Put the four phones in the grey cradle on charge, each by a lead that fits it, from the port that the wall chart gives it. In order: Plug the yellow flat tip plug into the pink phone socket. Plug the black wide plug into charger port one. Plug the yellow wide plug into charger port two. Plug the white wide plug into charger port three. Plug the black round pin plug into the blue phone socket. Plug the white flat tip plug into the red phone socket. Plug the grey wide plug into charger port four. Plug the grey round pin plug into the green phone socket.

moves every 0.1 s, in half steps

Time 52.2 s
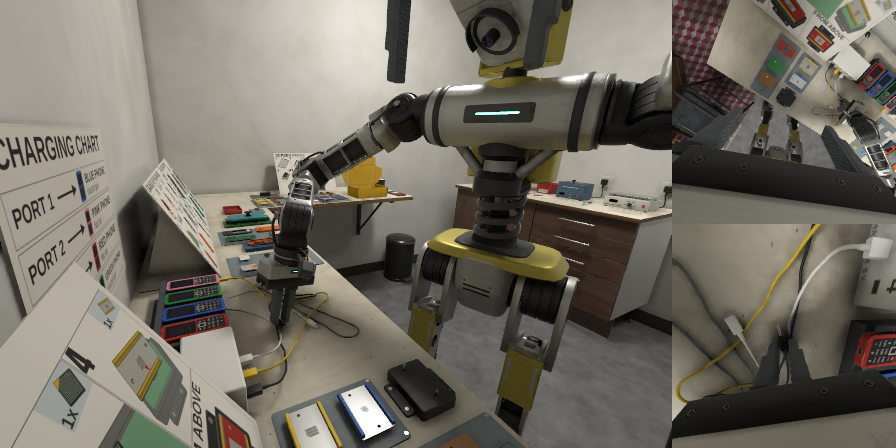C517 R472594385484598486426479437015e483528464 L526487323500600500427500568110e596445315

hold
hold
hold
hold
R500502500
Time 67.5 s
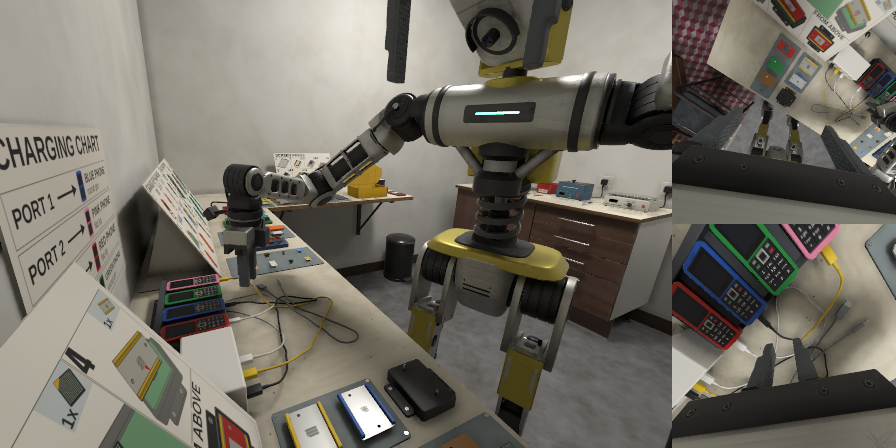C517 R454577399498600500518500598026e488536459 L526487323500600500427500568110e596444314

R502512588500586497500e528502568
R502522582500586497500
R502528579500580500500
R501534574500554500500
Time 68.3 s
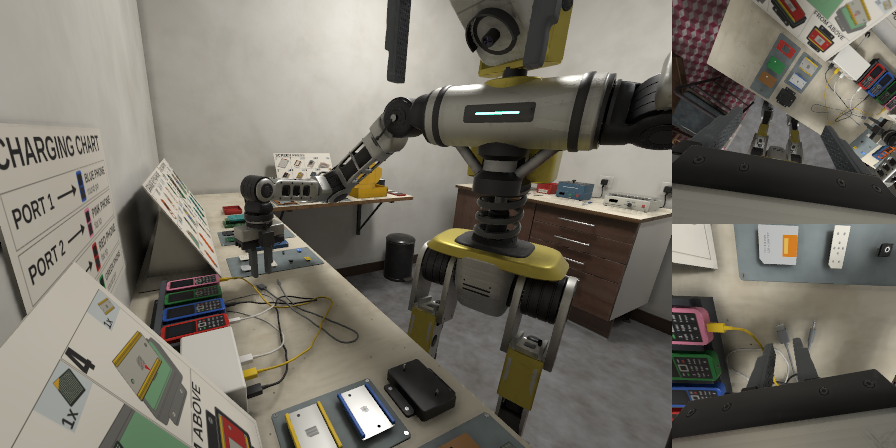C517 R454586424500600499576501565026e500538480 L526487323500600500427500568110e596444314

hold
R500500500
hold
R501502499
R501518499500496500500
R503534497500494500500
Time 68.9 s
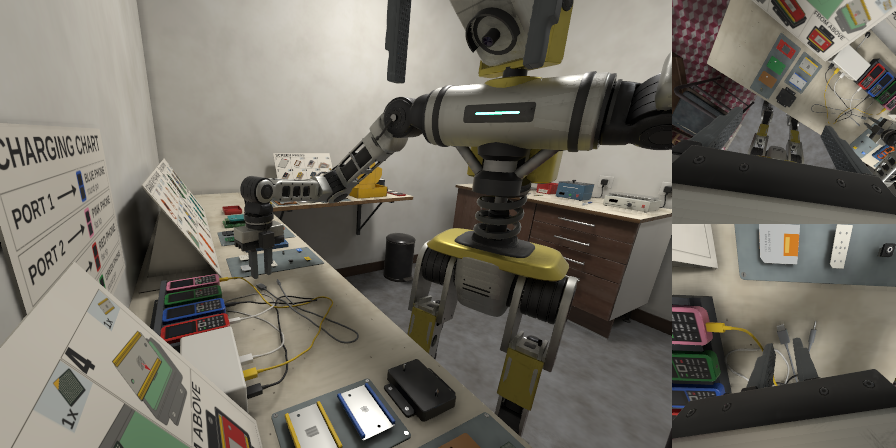C517 R454587424500600500575501566026e500538480 L526487323500600500427500568110e596444314

R503542497501494499500
R501538499
R500522500
hold
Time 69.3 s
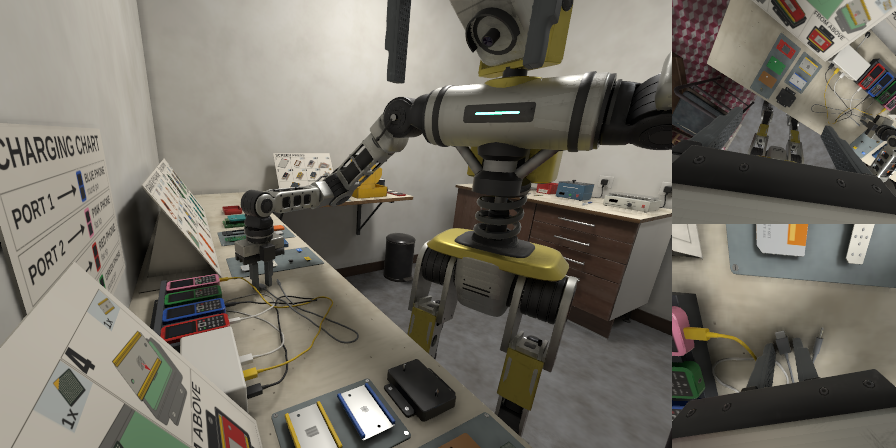C517 R455595423500600500573500568026e501540478 L526487323500600500427500568110e596444315

hold
hold
R500500500499500501474
hold
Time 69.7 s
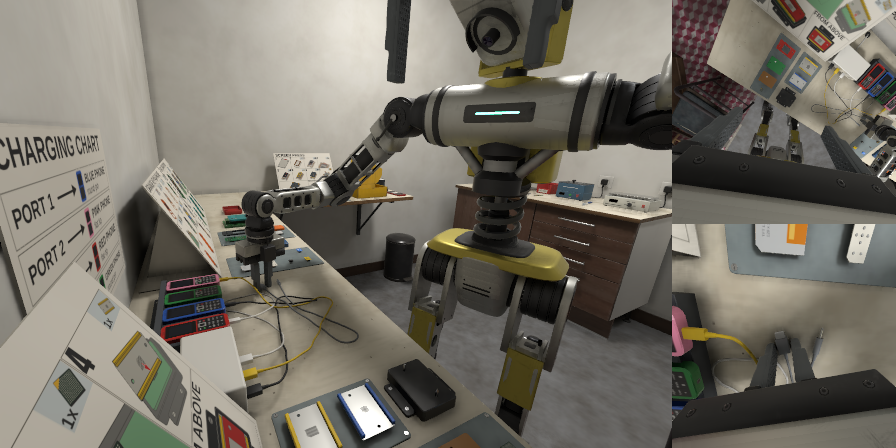C517 R455595423500600500573500568015e501540479 L526487323500600500427500568110e596444315

R500500500500500500500
hold
hold
hold
R500480500
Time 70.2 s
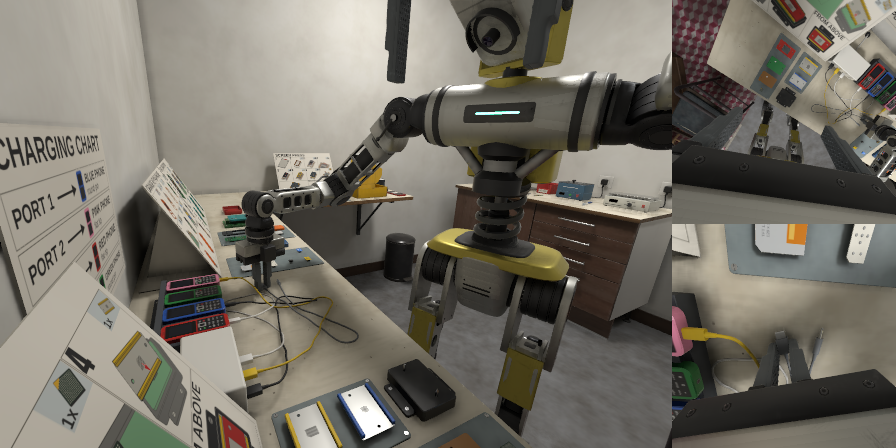C517 R455595423500600500573500568015e501540479 L526487323500600500427500568110e596444315

R501458493500496500500
R510438468500480500500
R518430438500462500500
R526444408501444499500
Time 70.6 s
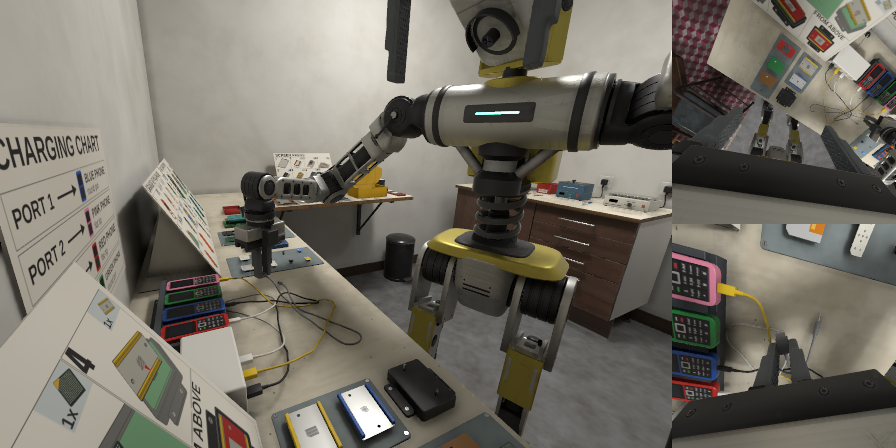C517 R458581414499600500558500582015e497538476 L526487323500600500427500568110e596444315

R532464389501432499500e452494428
R534482380499428499500e456492420
R534494380499428499500e468500413
R536508382499428499500
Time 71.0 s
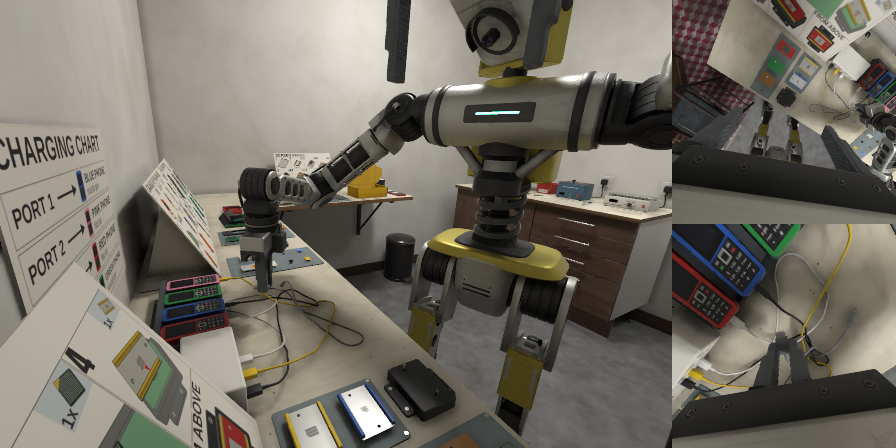C517 R465578388500600501506499600015e488537458 L526487323500600500427500568110e596444315

R534518383499428499500
R529528384497430500500
R521536393499438501500
R493538424499462501500
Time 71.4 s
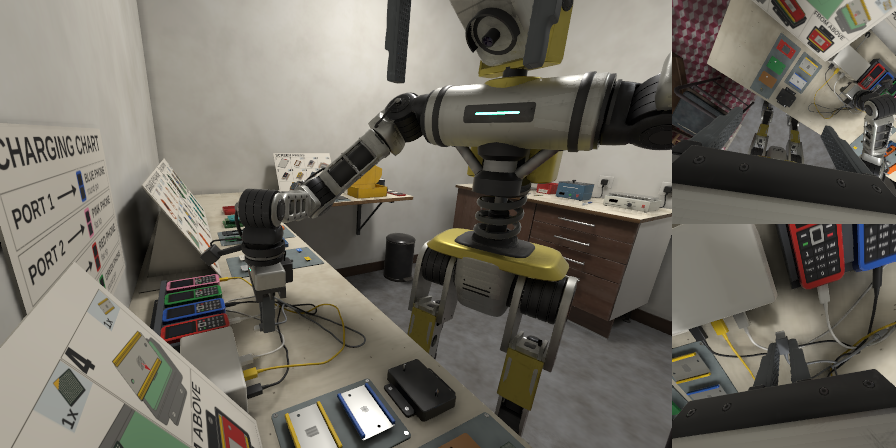C517 R471585364500600501459499591015e487538436 L526487323500600500427500568110e596444315

R467534459499486501500
R471522485
R487508496
R496502499
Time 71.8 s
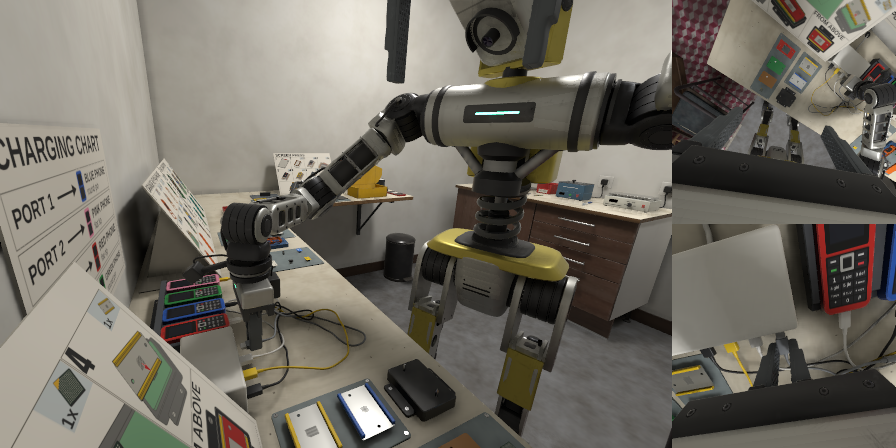C517 R466589361500600500456500590015e488537430 L525487323500600500427500568110e596444315

hold
hold
hold
R496500499
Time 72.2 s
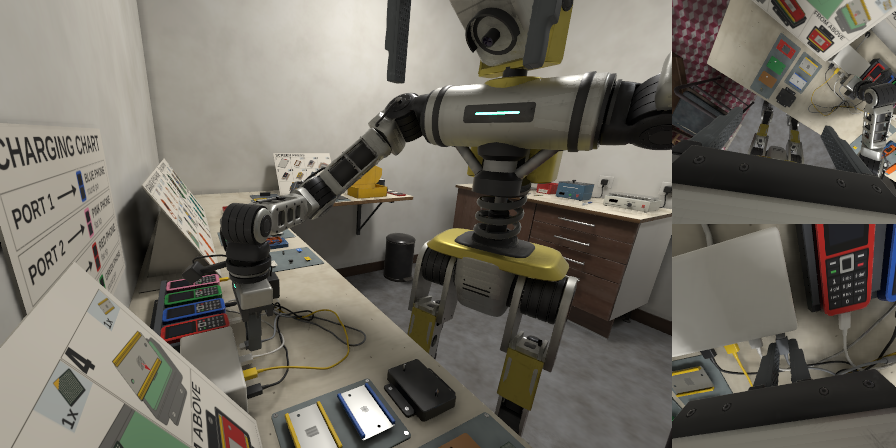C517 R466589361500600500457500590015e488537430 L526487323500600500427500568110e596444315

R493500496
R488500495
R485500492
R483500492
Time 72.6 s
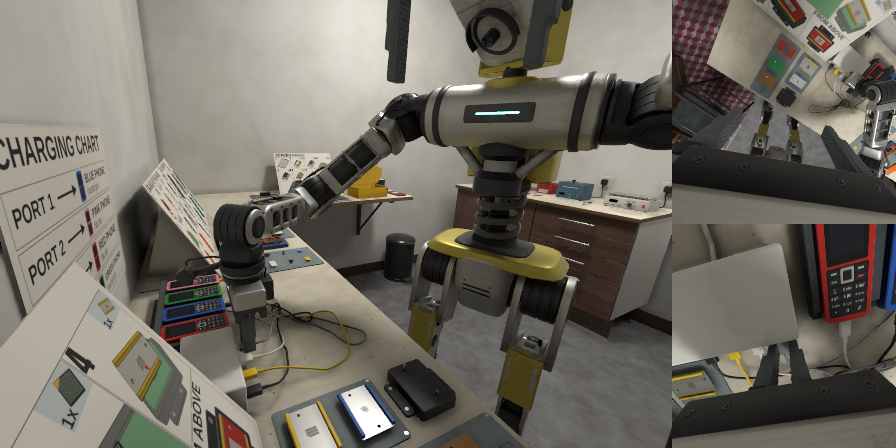C517 R463589360500600500457500590015e487536428 L526487323500600500427500568110e596444315

R483500492
R478500491499500501500
R475500489
R478500491
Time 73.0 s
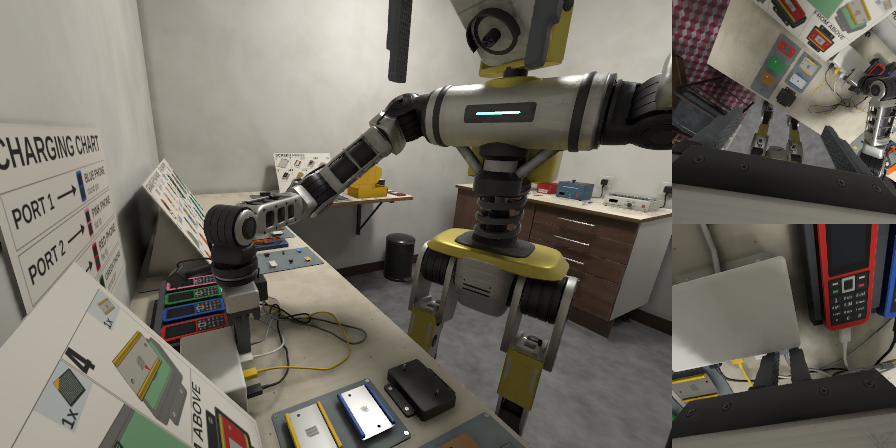C517 R462589359502600502456500590015e487535425 L526487323500600500427500568110e596444315

R484500494
R490500496
R497500500
R499500501
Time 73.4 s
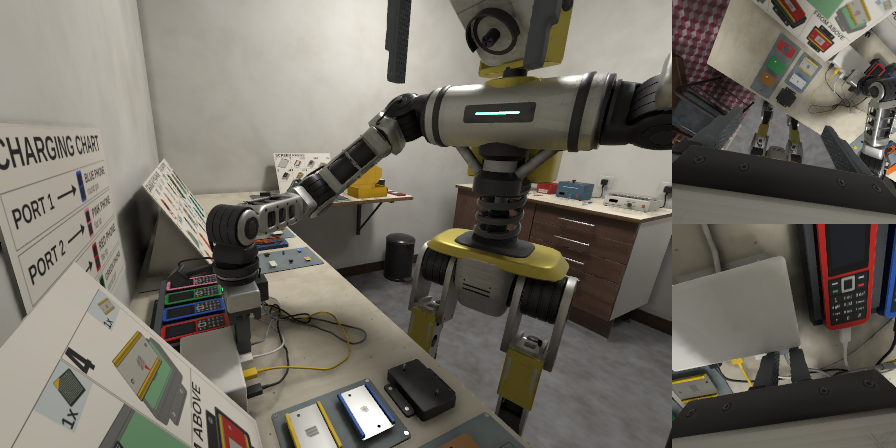C517 R462589359500600500456500590015e487535426 L526487323500600500427500568110e596445314

hold
hold
R500500500500500500510
R500500500500500500508
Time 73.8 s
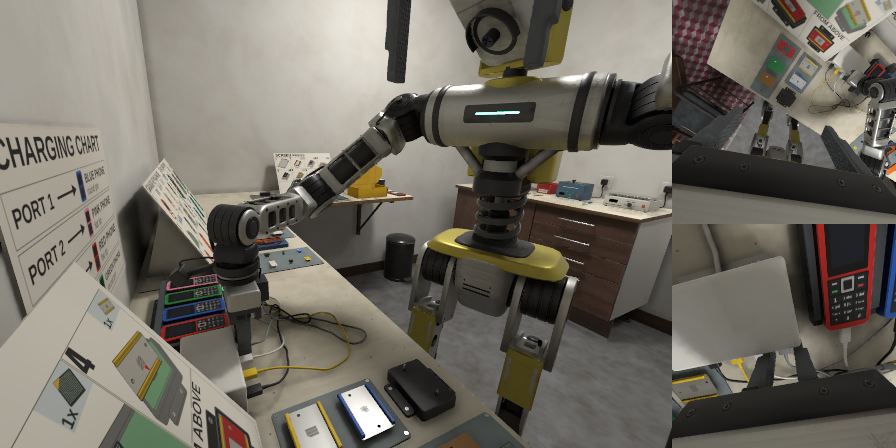C517 R462589359500600500456500590025e487535427 L526487323500600500427500568110e596444314

R500496500
R500478500
R500460503500504500500
R500458518500530500500
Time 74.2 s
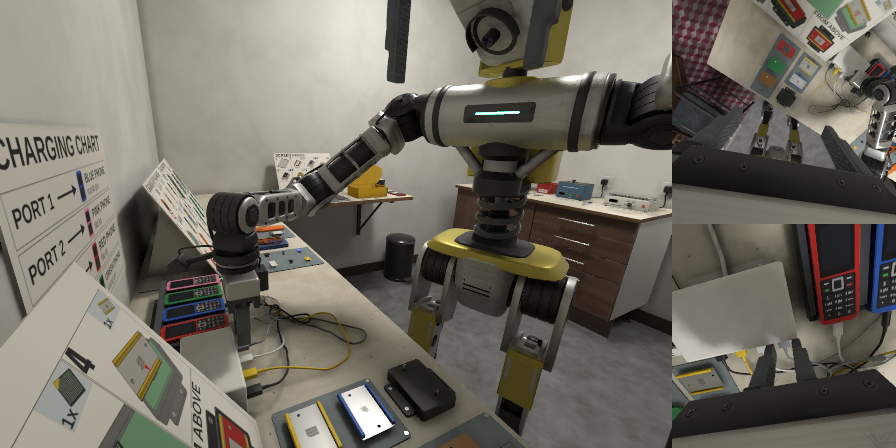C517 R462583360500600500460500592023e486534427 L526487323500600500427500568110e596444315

R499464534500558500500
R500478545500574500500
R501490549500580500500
R501496549500582500500e509516541
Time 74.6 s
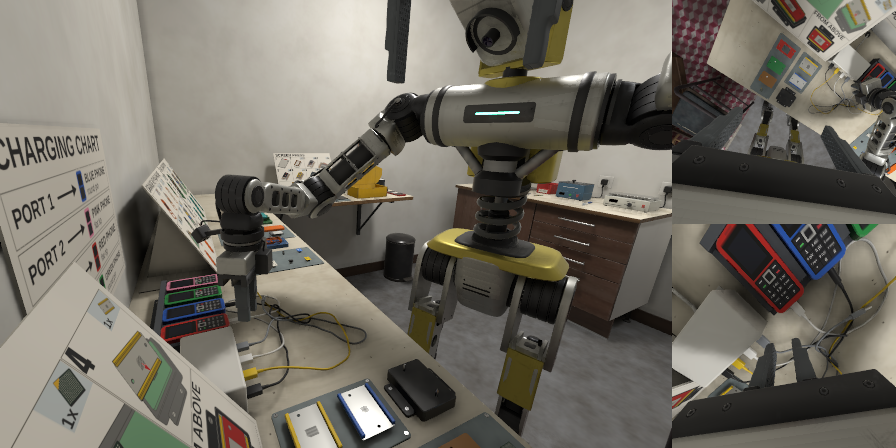C517 R462579368500600499507501600023e487537435 L526487323500600500427500568110e596445315

R499496550501582499500
R499496550501582499500
R500496551500582500500e503506545
R501496549500582500500e490490556
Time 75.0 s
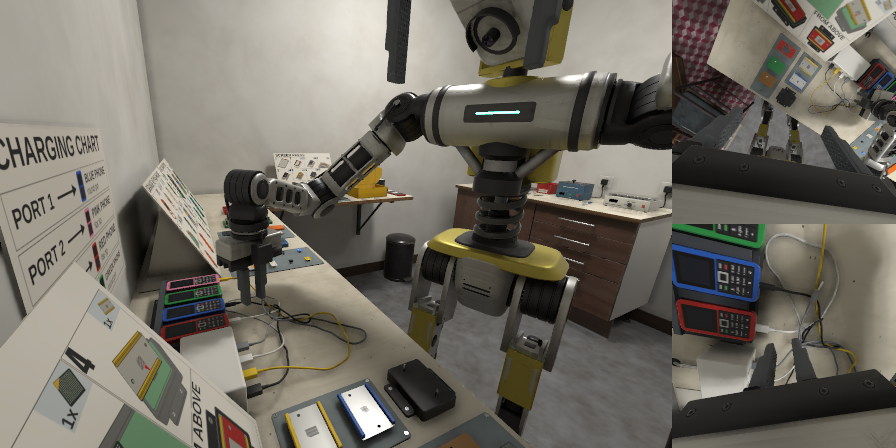C517 R461578380500600500570500572023e489540444 L526487323500600500427500568110e596444314

R500496548500582500500e488482556
R500496548500582500500e497492548
R500498551500578500500e511504542
R500510557501556499500
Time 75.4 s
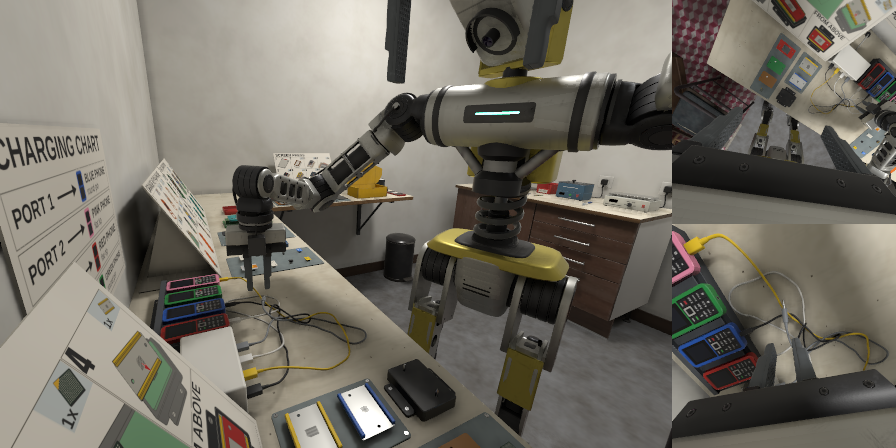C517 R461577391500600500598500521023e488539455 L526487323500600500427500568110e596445315

R500520557501528499500
R499518537500510500500
R498508514
hold
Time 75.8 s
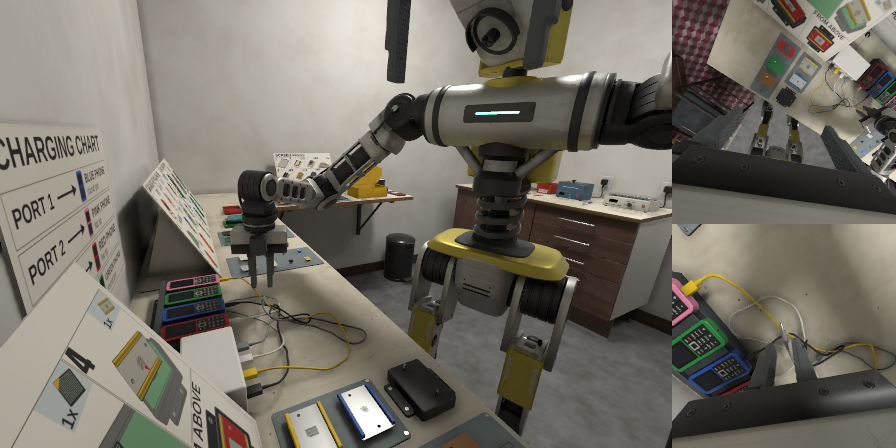C517 R461580398500600500599500513023e491539462 L526487323500600500427500568110e596444314

hold
hold
R500508500493500499494
R501518499484498497500
R501528499479496497500
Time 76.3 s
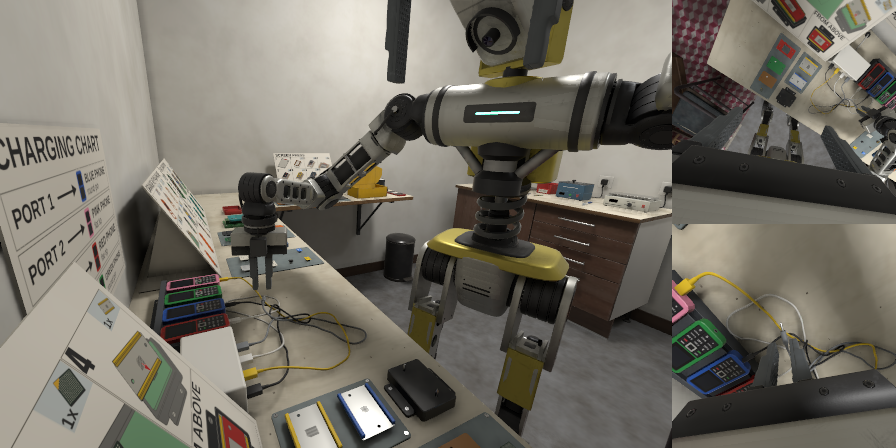C517 R461582398501600494599500514017e493540465 L526487323500600500427500568110e596444314

R501534499476496497500
R503534497483498498500
R501528496
R501516496
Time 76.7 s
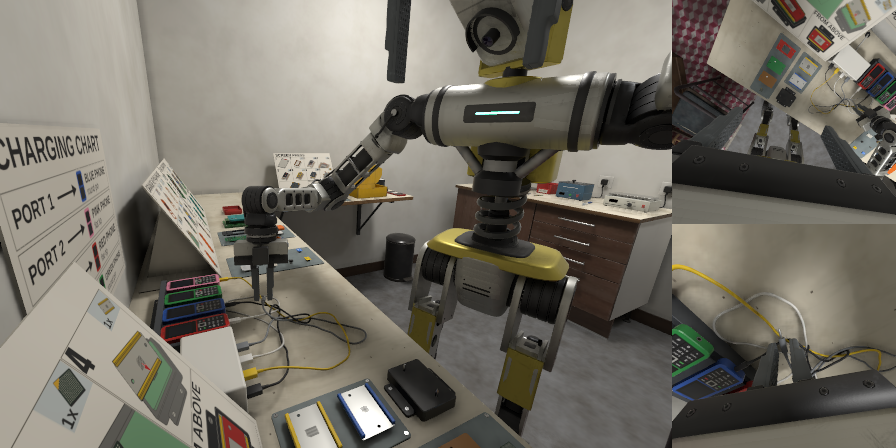C517 R462589397503598482599500516017e497542469 L526487323500600500427500568110e596444314

hold
hold
R500500500500500500483
hold
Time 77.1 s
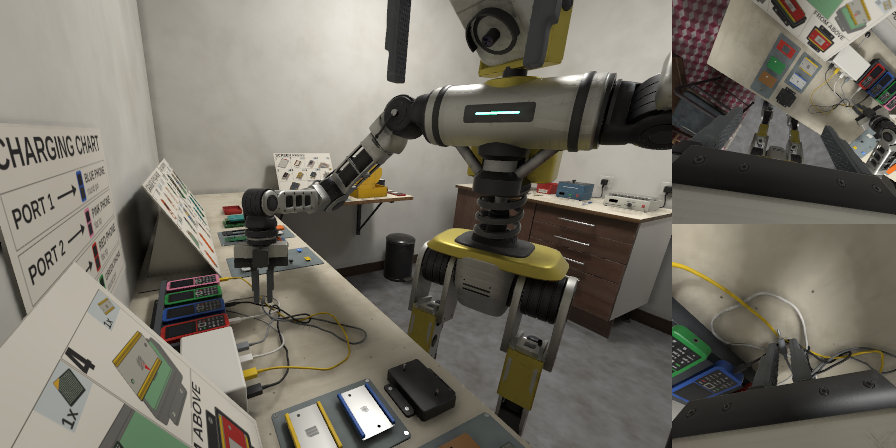C517 R462590397503598482599500516008e497542469 L526487323500600500427500568110e596444314

hold
hold
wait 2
R499480501500496500500
R499462504501488501500
